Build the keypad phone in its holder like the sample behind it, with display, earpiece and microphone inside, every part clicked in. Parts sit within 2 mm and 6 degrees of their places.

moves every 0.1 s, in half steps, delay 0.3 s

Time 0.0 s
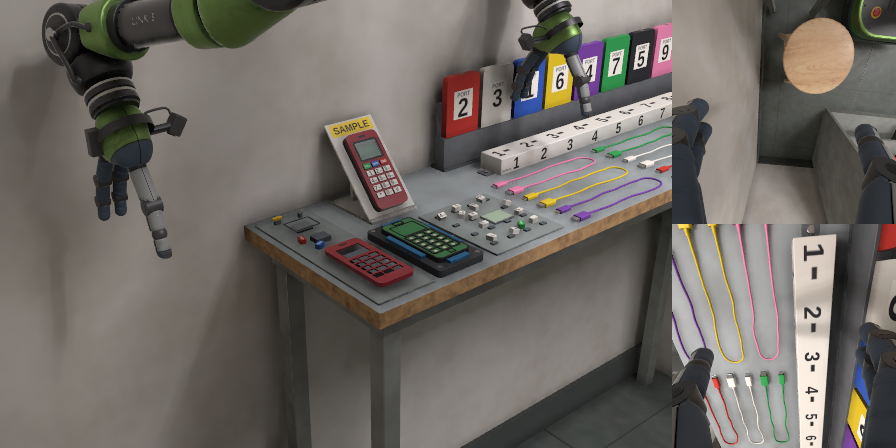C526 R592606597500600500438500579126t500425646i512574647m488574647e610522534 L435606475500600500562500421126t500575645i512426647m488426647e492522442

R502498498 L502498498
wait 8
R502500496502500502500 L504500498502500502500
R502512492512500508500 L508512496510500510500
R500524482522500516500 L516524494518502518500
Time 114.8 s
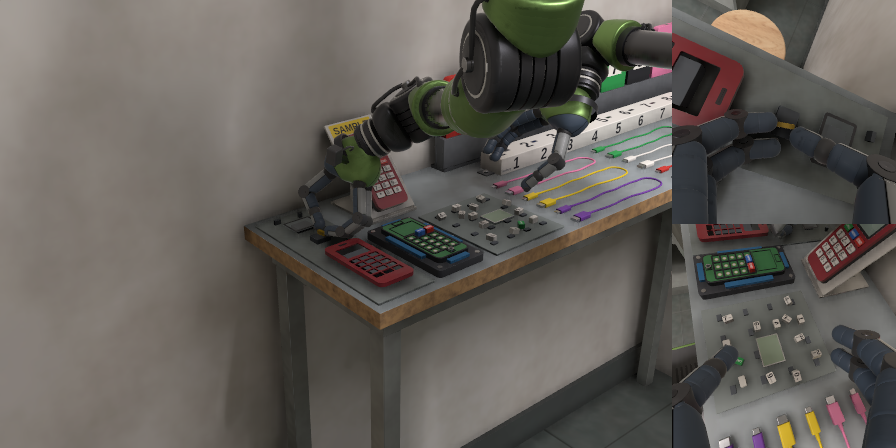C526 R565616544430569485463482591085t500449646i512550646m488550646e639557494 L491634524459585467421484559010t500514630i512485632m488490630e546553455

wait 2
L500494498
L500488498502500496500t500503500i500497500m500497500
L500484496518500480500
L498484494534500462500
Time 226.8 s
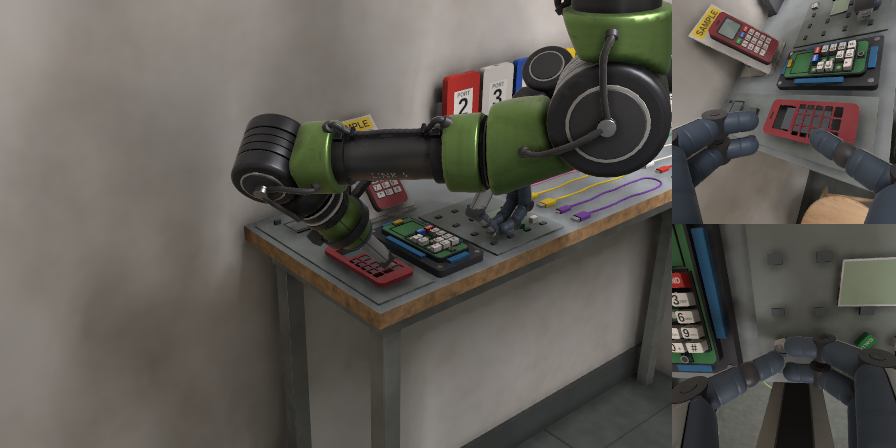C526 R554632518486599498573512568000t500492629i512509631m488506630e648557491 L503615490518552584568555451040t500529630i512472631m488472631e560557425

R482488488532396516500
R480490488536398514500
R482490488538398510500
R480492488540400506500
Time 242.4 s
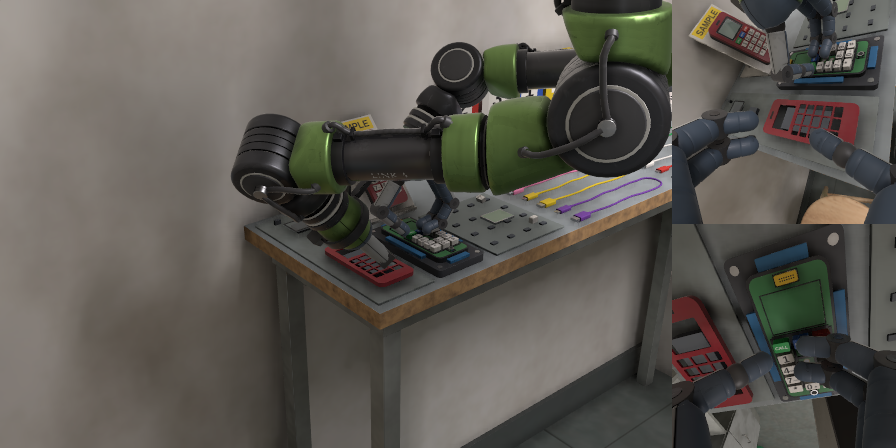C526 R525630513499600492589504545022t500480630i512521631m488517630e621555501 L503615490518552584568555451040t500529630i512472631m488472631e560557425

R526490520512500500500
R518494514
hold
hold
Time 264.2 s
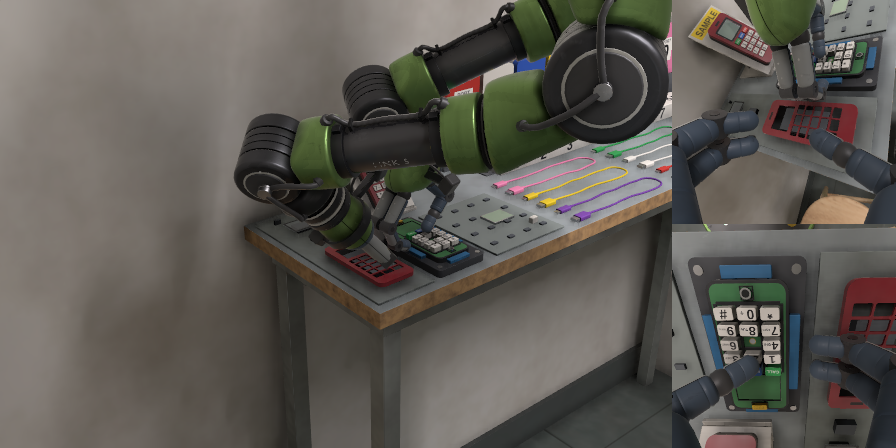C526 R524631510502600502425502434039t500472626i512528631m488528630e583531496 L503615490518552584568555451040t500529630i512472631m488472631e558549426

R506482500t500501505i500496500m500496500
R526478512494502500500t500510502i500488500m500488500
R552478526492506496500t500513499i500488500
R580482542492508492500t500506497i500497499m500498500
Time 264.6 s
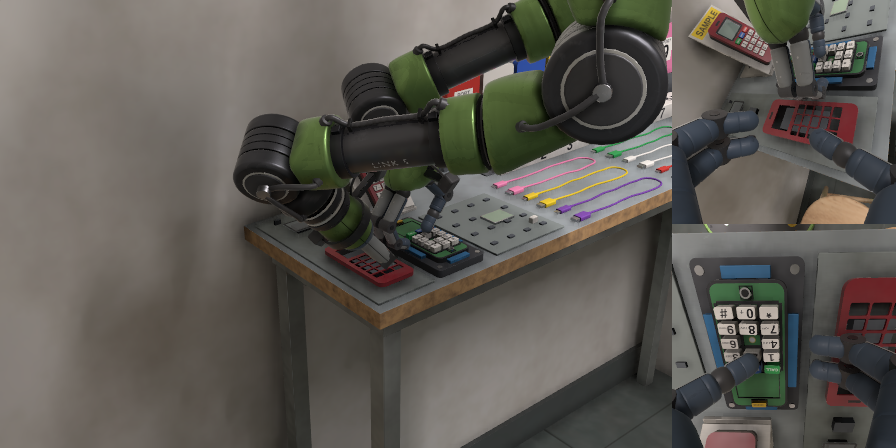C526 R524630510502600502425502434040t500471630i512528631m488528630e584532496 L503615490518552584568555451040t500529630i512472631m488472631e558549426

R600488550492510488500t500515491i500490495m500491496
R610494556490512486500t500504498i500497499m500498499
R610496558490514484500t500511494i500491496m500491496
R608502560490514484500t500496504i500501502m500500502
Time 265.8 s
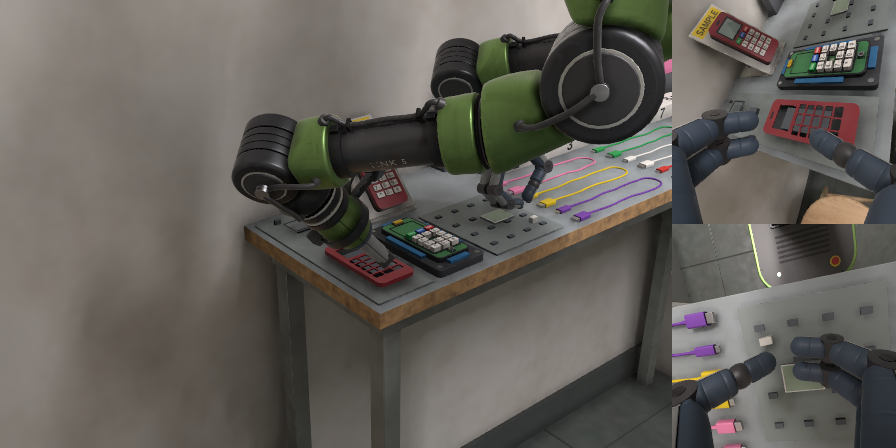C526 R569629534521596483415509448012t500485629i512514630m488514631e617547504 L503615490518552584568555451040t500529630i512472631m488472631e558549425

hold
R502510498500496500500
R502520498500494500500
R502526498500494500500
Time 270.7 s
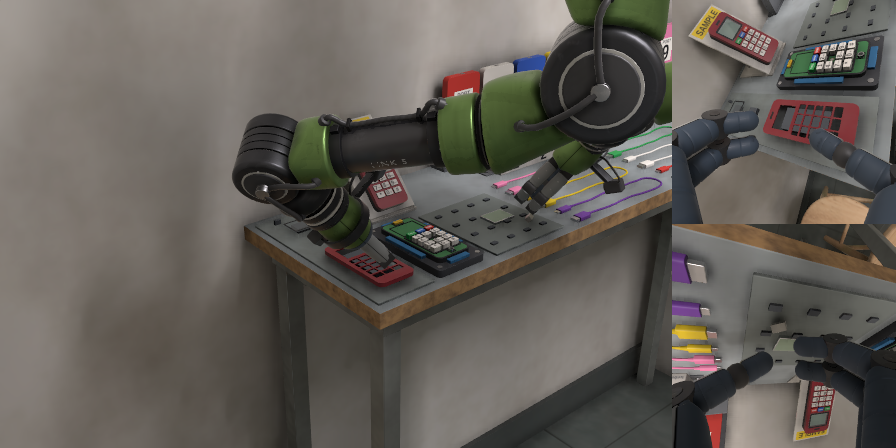C526 R571628535448581526448494415017t500482630i512516631m488516631e667545490 L503615490518552584568555451040t500529630i512472631m488472631e558549426

R470508490444488438500
R474508490448488444500
R482506492460492456500
R492510496476496474500
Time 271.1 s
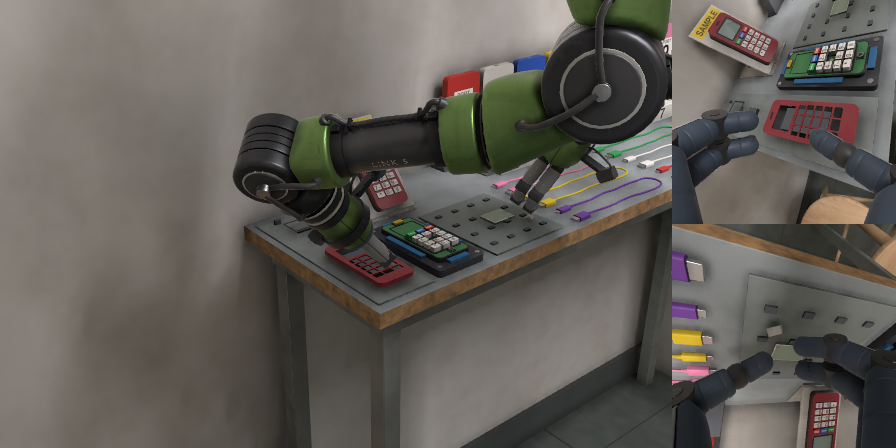C526 R569629535462592513448490415017t500482630i512516631m488516631e659547490 L503615490518552584568555451040t500529630i512472631m488472631e558549426

R500514498490498488500
R506516496
R508512496
R508506496
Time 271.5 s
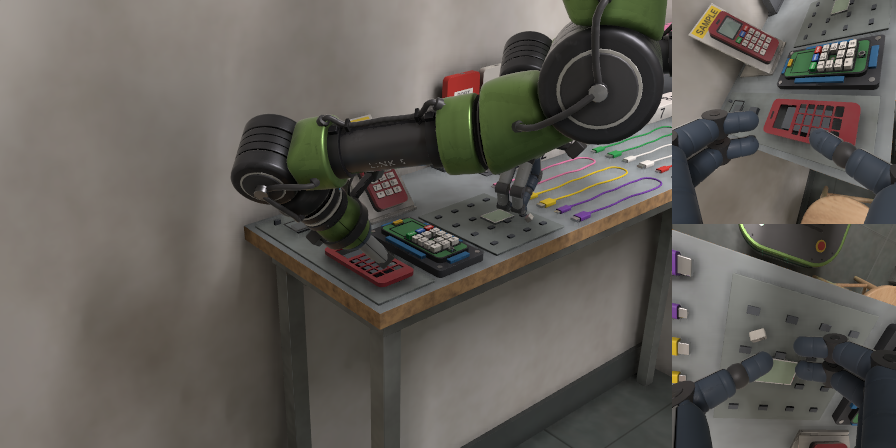C526 R566631533489598486449483416017t500482630i512516631m488516631e640550495 L503616490518552584568554451040t500529630i512472631m488472631e558549425

R510502496
R508500498
R510498496
hold
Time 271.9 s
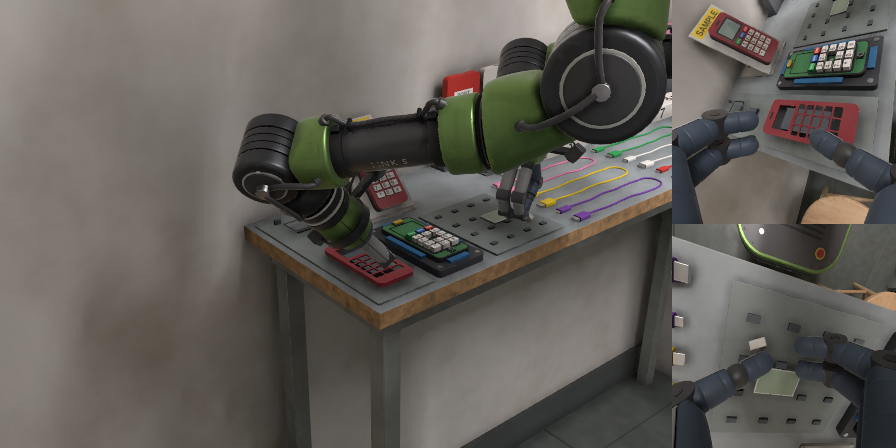C526 R567633532491598485449483416017t500482630i512516631m488516631e640550495 L503615490518552584568555451040t500529630i512472631m488472631e558549425

R508496498502500498500t500501500m500499500
R510486504514500492500t500503498i500498499m500497498
R512478512526498484500t500501500i500499500m500499500
R514480516530498482500t500504498i500497499m500497499
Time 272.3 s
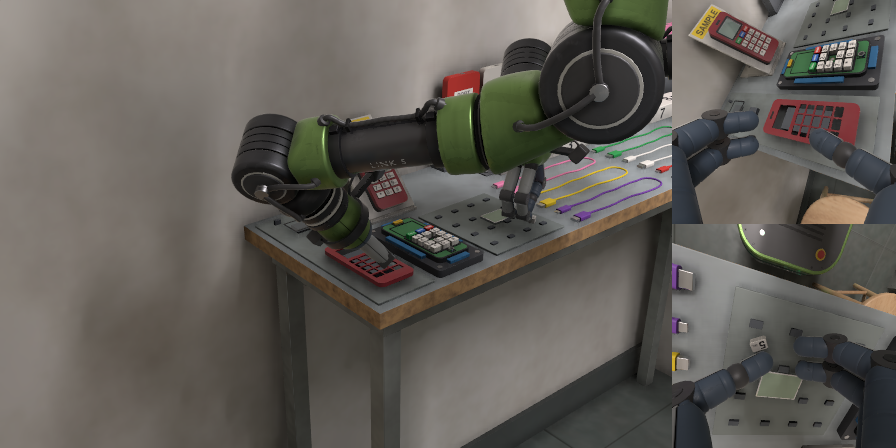C526 R568633532491598485449483416017t500482630i512516631m488516631e641550495 L503615490518552584568555451040t500529630i512472631m488472631e558549426

R514488518528498484500t500507497i500495498m500495498
R512494512518500490500t500500501i500500501m500500501
Ri500501501m500502501
hold
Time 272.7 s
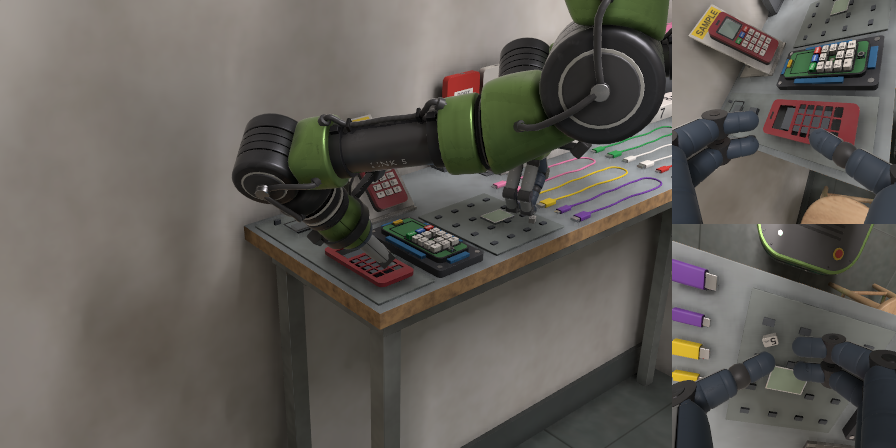C526 R570630534498600497449496414013t500485629i512515630m488514630e641550495 L503615490518552584568555451040t500529630i512472631m488472631e558549426

R502500500
hold
R502502498
R502510498500502500500
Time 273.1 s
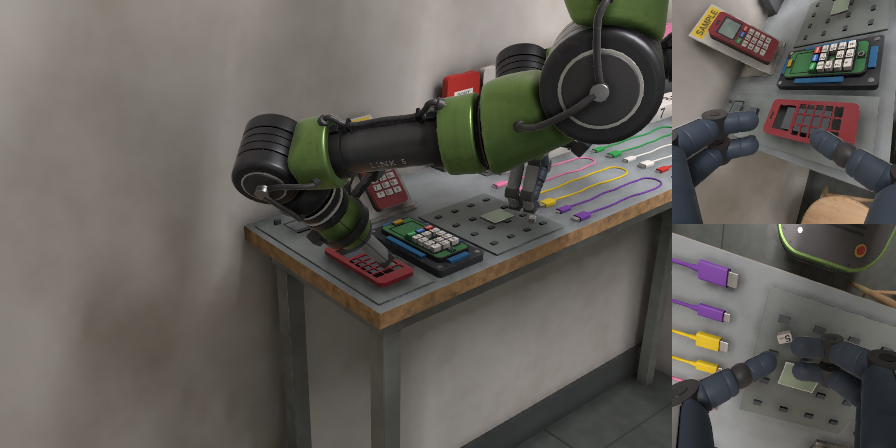C526 R571630536502600505449505414012t500485630i512514630m488514631e640550495 L503615490518552584568555451040t500529630i512472631m488472631e558549426

R502520498500506498500
R500524498
R500522498500504500500
R500516498
R502510500
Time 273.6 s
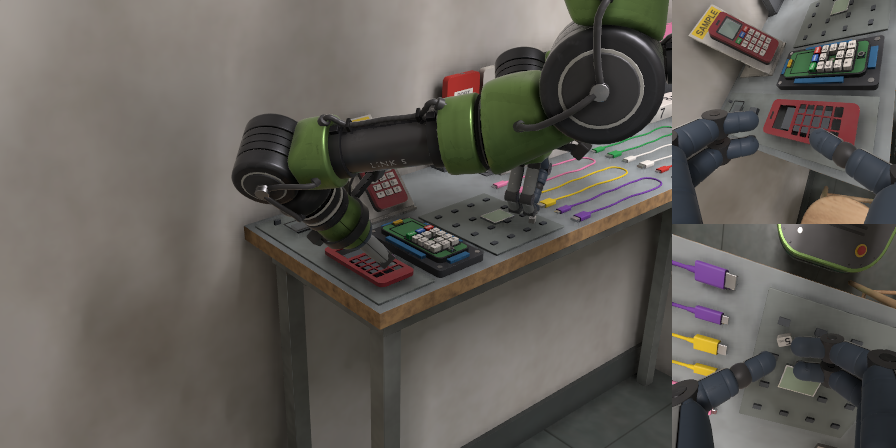C526 R571632536503600505448506415012t500485630i512514630m488514631e639550496 L503615490518552584568555451040t500529630i512472631m488472631e558549426

hold
hold
hold
Rt500505500i500495500m500495500
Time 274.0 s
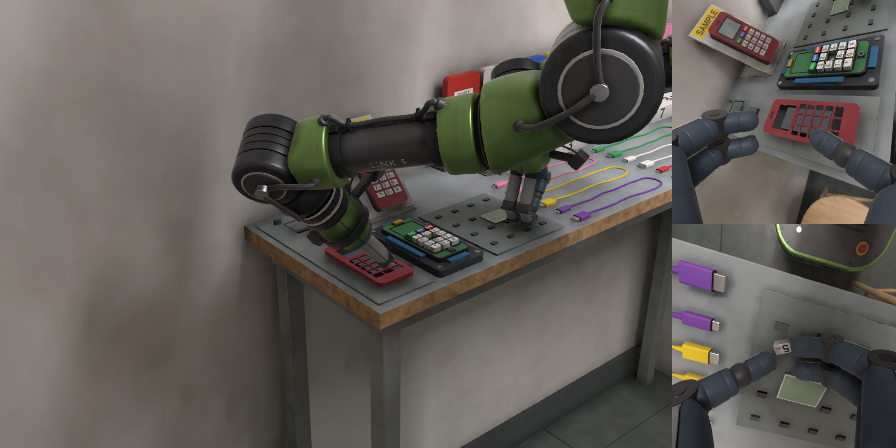C526 R571635536503600505447506416012t500485630i512514630m488514631e638550496 L503615490518552584568555451040t500529630i512472631m488472631e558549426

hold
Rt500505500i500495500m500495500
Rt500501500i500498500m500495500
Ri500500499m500495500
R502500498t500502499i500499499m500500499
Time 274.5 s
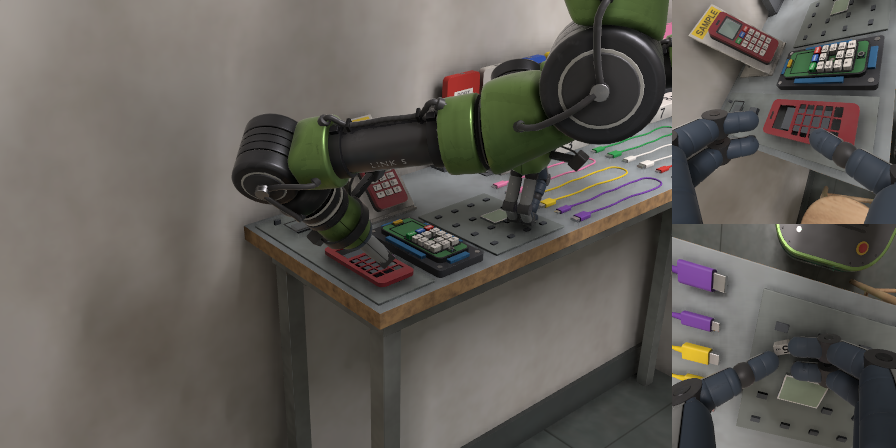C526 R571635536503600505447506416006t500488630i512511631m488511631e637550496 L503615490518552584568555451040t500529630i512472631m488472631e558549426

Ri500498499m500501499
hold
R502496498
R502488498
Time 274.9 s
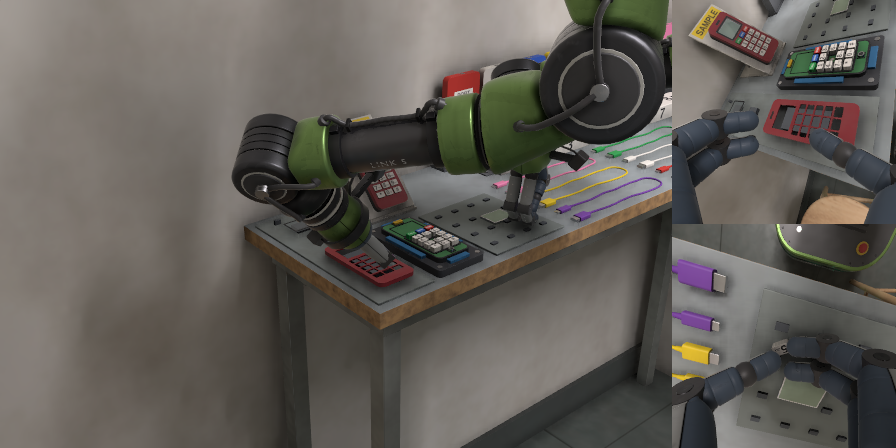C526 R571635536503600505447506416003t500489630i512511631m488507631e637550496 L503615490518552584568555451040t500529630i512472631m488472631e558549426

R492478494500506500500
R474472484502512502500
R452470472502522502500
R430470460502528504500
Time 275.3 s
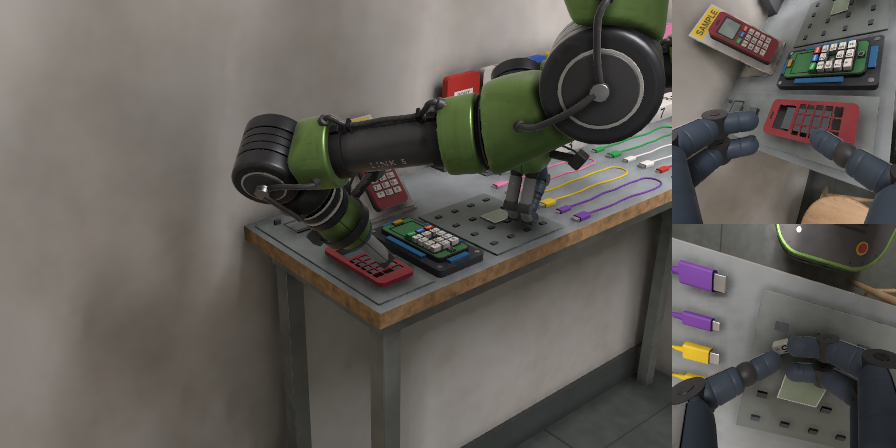C526 R571634536503600505447506416003t500489630i512511631m488508630e638550496 L503615490518552584568555451040t500529630i512472631m488472631e558549426

R416474452502532504500
R408480448502534504500
R408486446502536504500
R408490446502536504500
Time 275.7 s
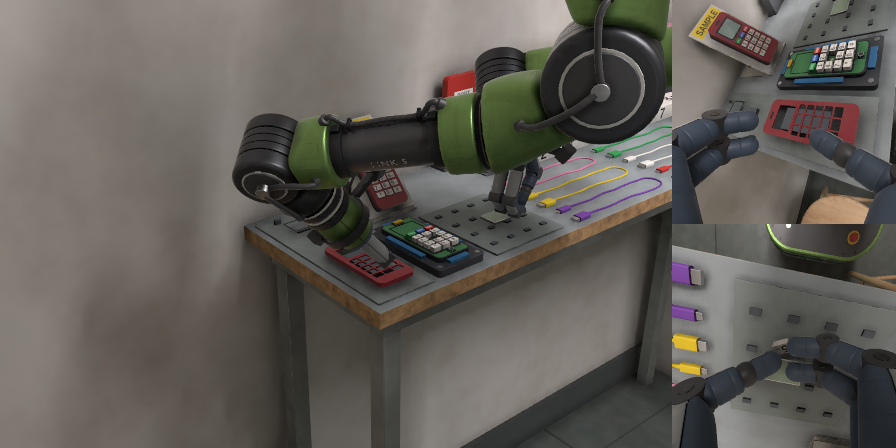C526 R564630532502600505438506422003t500489630i512511631m488508630e632549497 L503615490518552584568555451040t500529630i512472631m488472631e558549426

R408494448502536504500
R408498448502536504500
R418502452500532502500
R438504464500526502500
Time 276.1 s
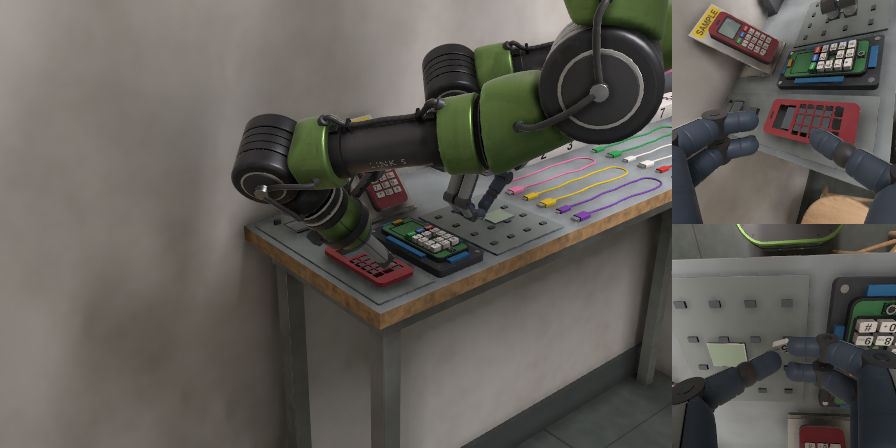C526 R547627523501600507423505437003t500489630i512511631m488508630e615547498 L503615490518552584568555451040t500529630i512472631m488472631e558549426

R460504476500516502500
hold
hold
hold
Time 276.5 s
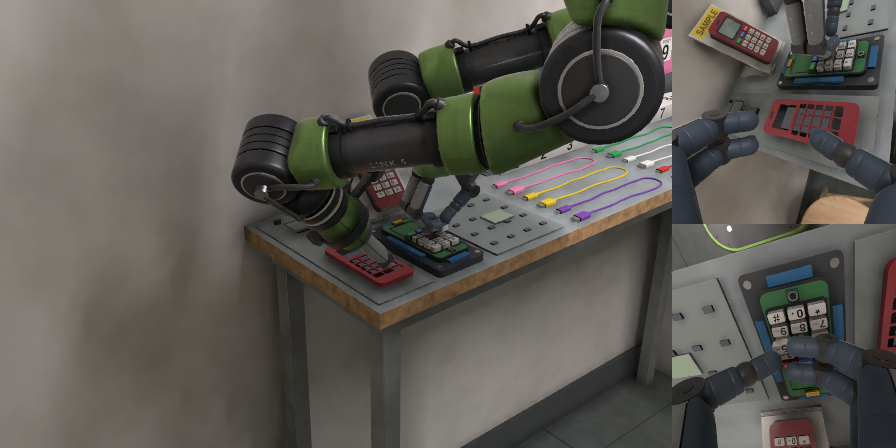C526 R532627514501600508412505453003t500489630i512511631m488508630e596539498 L503615490518552584568554451040t500529630i512472631m488472631e558549425

hold
R502498500
R502502500
R500508500500498500500
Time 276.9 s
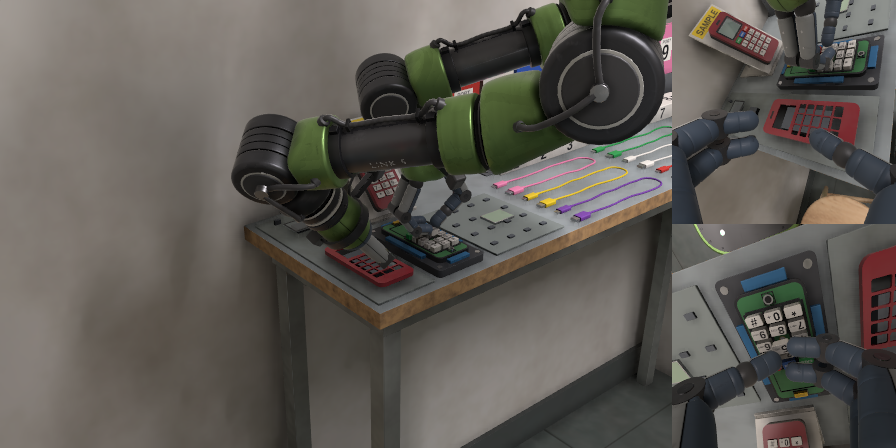C526 R530628513501600508410504457003t500489630i512511631m488508630e593537497 L503615490518552584568555451040t500529630i512472631m488472631e558549425

R502512500500496500500
R502510500
R502506500t500501499i500499499
Rt500501500i500499500
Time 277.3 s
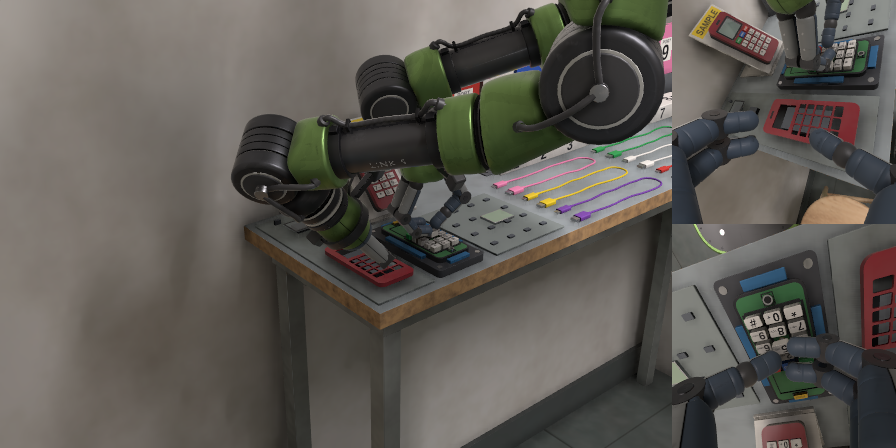C526 R530629513501600508410504456003t500489630i512511631m488508630e592537498 L503615490518552584568554451040t500529630i512472631m488472631e558549425

Rt500498500i500502500m500502500
Rt500497500i500503500m500503500
Rt500495500i500505500m500505500
hold
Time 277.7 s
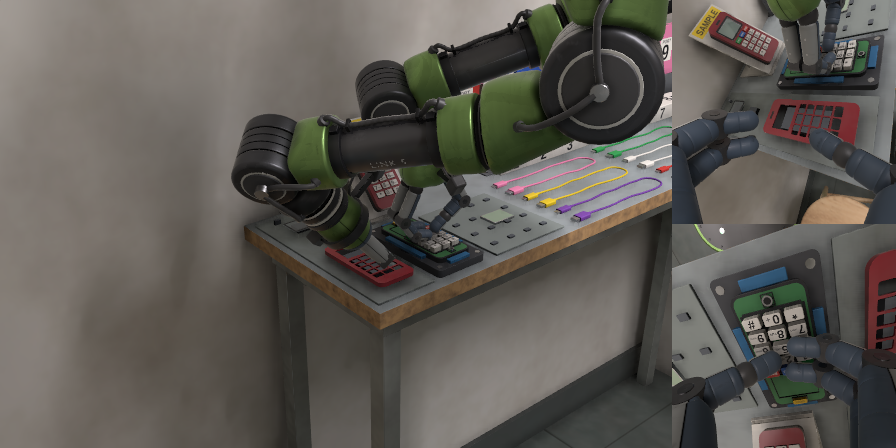C526 R530630513501600508411504455003t500489630i512511631m488508630e591537498 L503615490518552584568555451040t500529630i512472631m488472631e558549425

hold
hold
R502496500t500492500i500508500m500509500
R502488500t500486500i500514500m500515501
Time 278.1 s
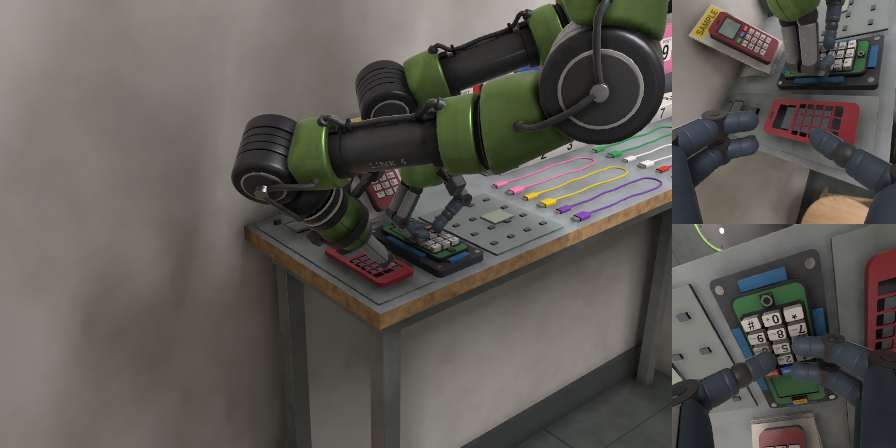C526 R530630513501600508411504455013t500485630i512515631m488513630e591537498 L503615490518552584568555451040t500529630i512472631m488472631e558549425

R498482494498490500500i500511500
R492480482492474500500
R486482472488462500500m500503500
R484488470488460500500
R488494478490470500500
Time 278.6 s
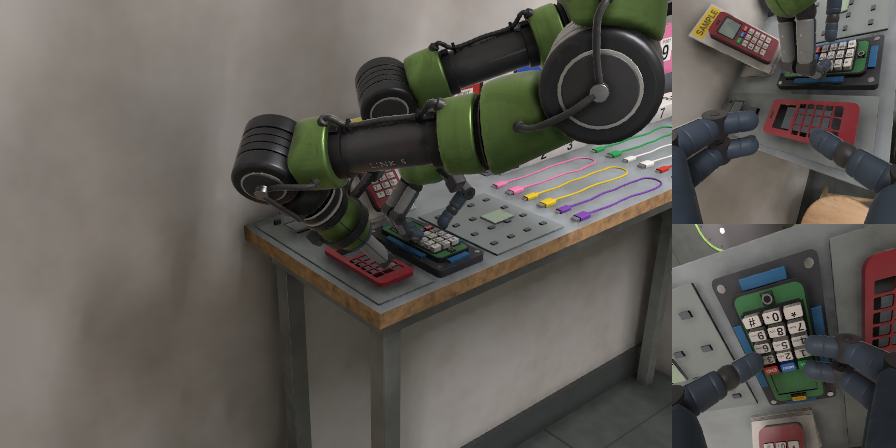C526 R529628513501600507412504452038t500472630i512527631m488526631e592537497 L503615490518552584568555451040t500529630i512472631m488472631e558549425

R494496488494482500500
hold
hold
hold
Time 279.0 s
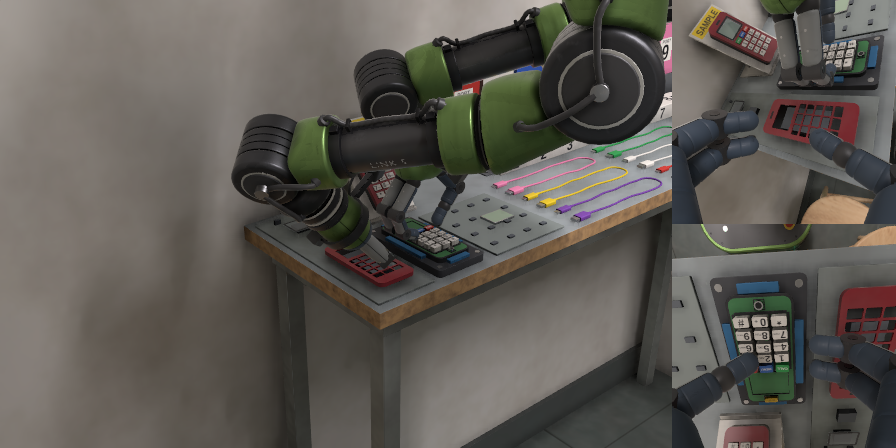C526 R527626508500600501423501436041t500470630i512528631m488528631e593538496 L503615490518552584568555451040t500529630i512472631m488472631e558549425

R500512498
R498522496
R498526496
R500524498
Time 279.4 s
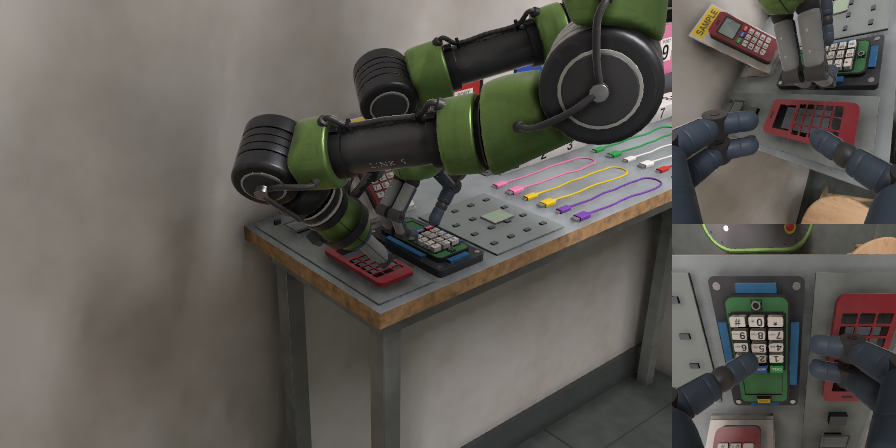C526 R526626508500600500426500433041t500470630i512528631m488528631e593538496 L503615490518552584568555451040t500529630i512472631m488472631e558549425

R502526498
R504532498
R504532498
R502528498498500502500t500500503
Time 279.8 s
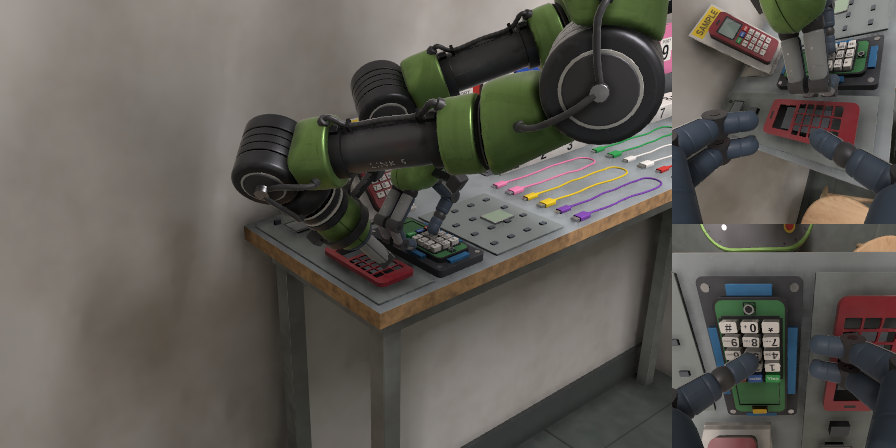C526 R526630507501600500426500433040t500470629i512528631m488528631e590536496 L503615490518552584568555451040t500529630i512472631m488472631e558549425

R502526498
Rt500500506
hold
R502522498t500499507
